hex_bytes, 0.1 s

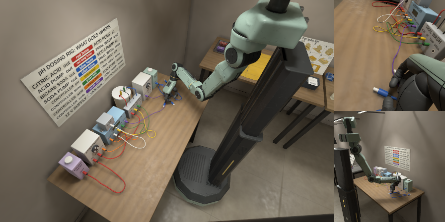R 79 1083 981, 26 95 -15, -80 13 -58, 12, tips 22 34 129, 23 78 130, 8 52 89, -13 48 80. Base. Camera 1976, 2 78 62, 100 -3 0

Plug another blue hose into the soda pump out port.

7EF8098477EA8117F0E58800800800800800800800800800800800800800800800
